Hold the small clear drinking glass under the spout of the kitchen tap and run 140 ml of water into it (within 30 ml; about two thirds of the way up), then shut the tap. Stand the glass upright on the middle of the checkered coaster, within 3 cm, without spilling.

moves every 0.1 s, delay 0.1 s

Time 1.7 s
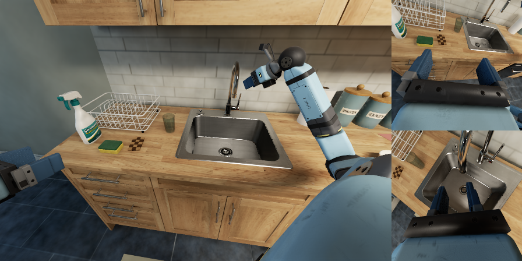C536 R560554409459565564584500555039e624597327 L412563309532526591595491469094e341561186

R513524541e496499505
R511523543
R510522544
R510522543
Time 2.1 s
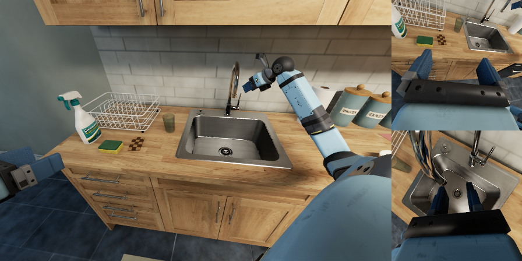C536 R566565427460567562584500554039e623596329 L412563309532526591595491469094e341561185

R510522543
R510522543
R510521543e485496516
R510521543e481496518
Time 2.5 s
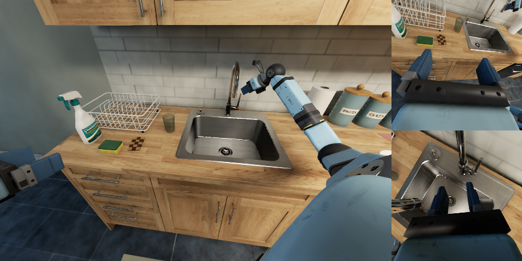C536 R571575446460567562584500554039e620593334 L412563309532526591595491469094e341561186

R509521541e481495518
R509519538
R506514529
R504508519
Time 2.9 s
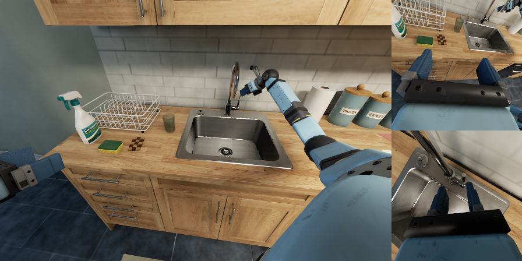C536 R575585463460567562584500554039e612591342 L412563309532526591595491469094e341561185

R501504510
R500500504
hold
hold
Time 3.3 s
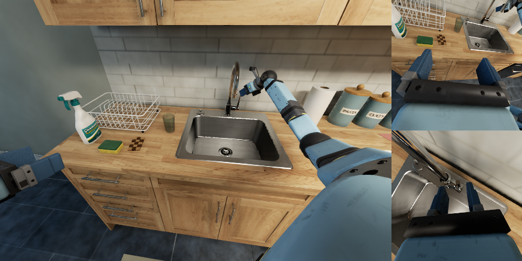C536 R576586467460567563584500554039e609589345 L412563309532526591595491469094e341561186

hold
Re507494499
Re517484498
Re523476497
Re523472498
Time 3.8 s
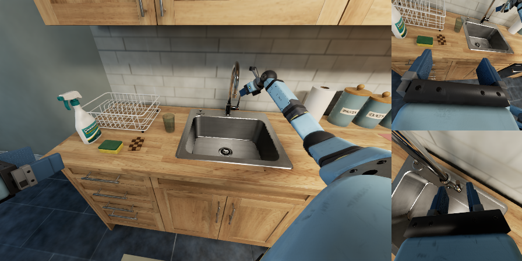C536 R576586467460567563584500554039e613586345 L412563309532526591595491469094e341561185

Re520472498
Re517472499
R500500500e514473500
Re512474500
